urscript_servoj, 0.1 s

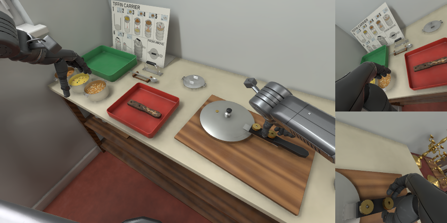R joints 127 66 -123 106 62 -87 102, 507 -448 876, 0 0 -100, 46 -89 0, 35, tips 15 22 124, 24 72 125, 6 72 126, -10 41 63, -22 40 57. L joints 117 52 -74 118 80 -96 64, 466 192 1051, 0 0 -100, -100 0 0, 96, tips 15 12 123, 21 -106 124, 4 -106 125, -13 -107 122, -28 -104 102. Torso joints 187. Base. Camera 118 -206 1368, 64 20 -75, 23 -97 -7
servoj([2.2246, 1.1599, -2.1537, 1.8415, 1.0875, -1.5199, 1.7799]) # right
rq_move(162) # right
set_thumb([0.015, 0.022, 0.124]) # right
set_index([0.024, 0.072, 0.125]) # right
set_middle([0.006, 0.072, 0.126]) # right
set_ring([-0.010, 0.041, 0.063]) # right
set_little([-0.022, 0.040, 0.057]) # right
servoj([2.0461, 0.9072, -1.2879, 2.0601, 1.4049, -1.6840, 1.1156]) # left
rq_move(0) # left
set_thumb([0.015, 0.012, 0.123]) # left
set_index([0.021, -0.106, 0.124]) # left
set_middle([0.004, -0.106, 0.125]) # left
set_ring([-0.013, -0.107, 0.122]) # left
set_little([-0.028, -0.104, 0.102]) # left
set_torso([0.187])
set_base([0.000, 0.000, 0.0000])

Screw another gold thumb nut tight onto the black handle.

servoj([2.2200, 1.3386, -2.1001, 1.9114, 1.0381, -1.2527, 1.2647]) # right
set_index([0.024, 0.072, 0.126]) # right
set_middle([0.006, 0.072, 0.125]) # right
set_ring([-0.010, 0.041, 0.064]) # right
servoj([2.0455, 0.9070, -1.2886, 2.0599, 1.4038, -1.6836, 1.1153]) # left
set_base([0.000, 0.000, -0.0001])
